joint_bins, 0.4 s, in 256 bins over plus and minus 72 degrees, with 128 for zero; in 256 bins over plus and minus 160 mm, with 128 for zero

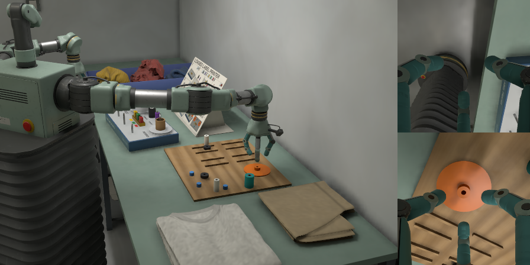R joints 86 69 -97 45 -113 96 -8, 445 -693 80, 2 -2 -100, -70 71 -2, 54, tips 0 -35 147, 30 18 146, -30 17 147. L joints 91 37 -88 73 -127 113 -16, 596 271 156, 0 0 -100, 96 -26 0, 61, tips 0 39 146, 33 -19 146, -34 -19 146. Torso joints 369. Base. Camera -1123 -1146 866, 84 38 -40, 41 -91 0

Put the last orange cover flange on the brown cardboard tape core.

118 125 131 122 135 119 128 69 128 135 128 122 125 128 135 124 128 128 128 128 128 128 128 128 111 128 128 128 128 128 128 128 128 128 128 128 128 128
